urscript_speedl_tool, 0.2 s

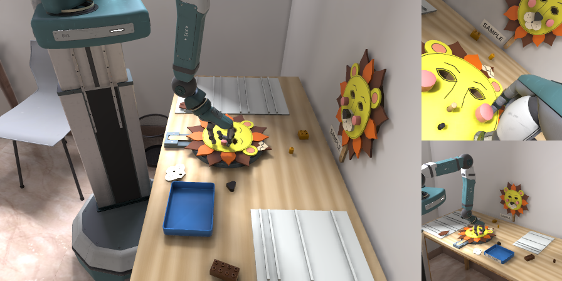R 35 645 800, 0 100 0, 97 0 -26, 19, tips 15 24 124, 15 72 126, 6 43 74. Base. Camera 695, 0 62 78, 100 0 0

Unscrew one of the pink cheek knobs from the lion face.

speedl(in_tool([0.081, 0.075, 0.001, 0.00, 0.00, -0.18]), a=5)
rq_move(207)
set_thumb([0.012, -0.010, 0.002])
set_index([0.000, 0.000, 0.000])
set_middle([0.000, 0.000, 0.000])
set_base([0.001, 0.000, 0.00])
